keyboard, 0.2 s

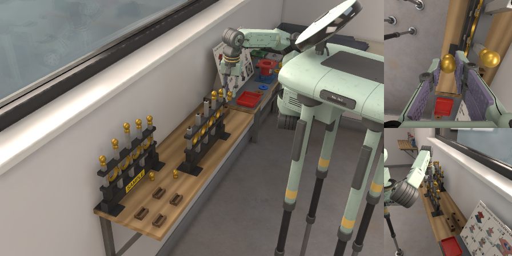R 165 823 1549, 0 100 0, -95 0 30, 23. Base. Camera 1096, 0 55 84, 100 0 0

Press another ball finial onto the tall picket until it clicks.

> a32 r25 s24 e4 x23
